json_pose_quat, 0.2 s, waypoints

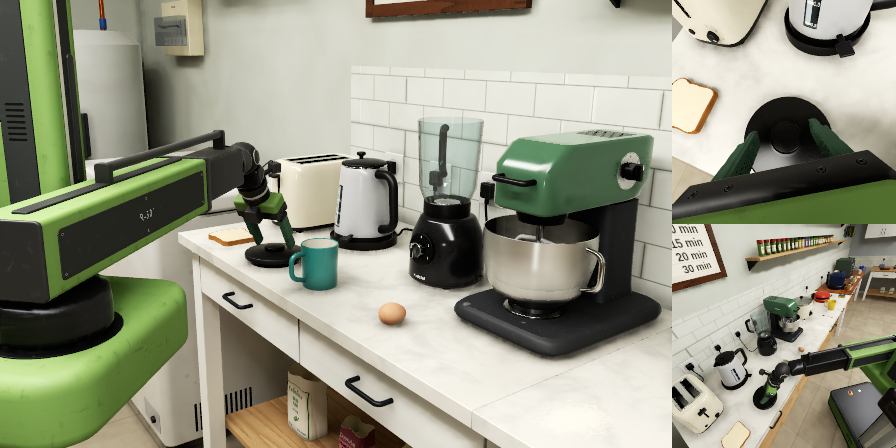R 92 833 50, 12 49 -87, 97 -24 0, 78. Camera 534 -661 506, -18 95 -26, 98 19 0
{"arm": {"position": [0.092, 0.833, 0.050], "rotation": [0.159, -0.762, -0.594, -0.205], "gripper": 0.078}}

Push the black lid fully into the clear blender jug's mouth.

{"arm": {"position": [0.093, 0.833, 0.044], "rotation": [0.146, -0.766, -0.598, -0.189]}}
